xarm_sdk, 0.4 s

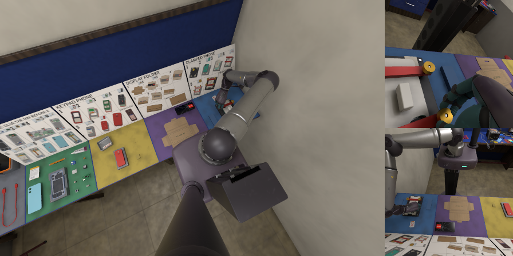R 391 -278 55, -2 2 -100, -72 69 3, 15, tips 18 32 124, 25 62 126, 5 61 125, -10 43 56, -22 42 51. Base. Camera -6 129 933, 33 -14 -93, -39 -92 0
arm.set_servo_cartesian([391.2, -277.5, 55.5, 178.3, -0.1, -133.5])
arm.set_gripper_position(131)
arm.move_thumb(18.0, 31.9, 123.8)
arm.move_index(25.4, 62.3, 125.7)
arm.move_middle(5.5, 61.1, 124.7)
arm.move_ring(-10.0, 42.7, 55.6)
arm.move_little(-21.9, 41.9, 50.5)
base.move(0.0, 0.0, 0.0)

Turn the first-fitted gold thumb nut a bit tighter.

arm.set_servo_cartesian([391.4, -277.7, 55.5, 178.5, 0.0, -149.7])
arm.set_gripper_position(0)
arm.move_thumb(24.7, 57.0, 112.7)
arm.move_index(20.7, 43.6, 118.6)
arm.move_middle(5.4, 49.5, 119.4)
arm.move_ring(-10.2, 42.9, 55.3)
arm.move_little(-21.5, 41.9, 50.5)
base.move(-0.1, -0.1, 0.0)
